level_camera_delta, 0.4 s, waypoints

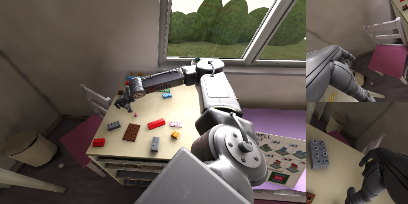R -162 430 388, -1 100 1, -91 -1 40, 33, tips 12 8 92, 13 70 93, 5 37 62, -8 34 55, -18 33 50. L -496 173 74, 0 100 0, 36 0 -93, 61, tips 13 11 103, 13 -89 104, 5 -36 63, -8 -34 56, -18 -33 50. Base. Head -44 43. Camera 1294, 0 68 73, 100 0 0

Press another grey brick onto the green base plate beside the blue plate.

R449515428500493500501t500500500i500500500m500500500l499500500 L500500500500500500501t500500500i501500500m500500501r500500501l500500501 B500500500
